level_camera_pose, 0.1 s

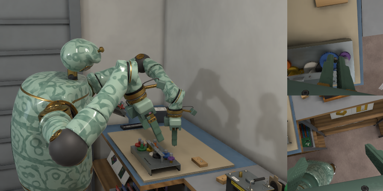R 29 364 1000, 39 91 14, 35 0 -94, 110. L 136 549 1370, 1 100 0, -2 0 -100, 8. Base. Camera 680, 0 24 97, 100 0 0
R507591500539591514535500406110 L534637593501600500498500400008 B500500500

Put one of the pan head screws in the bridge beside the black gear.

L524639589501600500531500405000
